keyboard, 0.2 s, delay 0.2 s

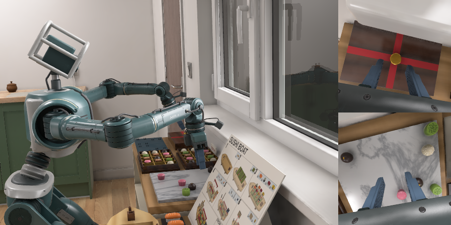R 91 459 1500, 11 99 1, 15 0 -99, 42. L 41 454 2134, 42 91 6, 14 0 -99, 46. Base. Camera 544, -1 18 98, 100 5 0

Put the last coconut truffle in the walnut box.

R> d15 f9 s29 l1
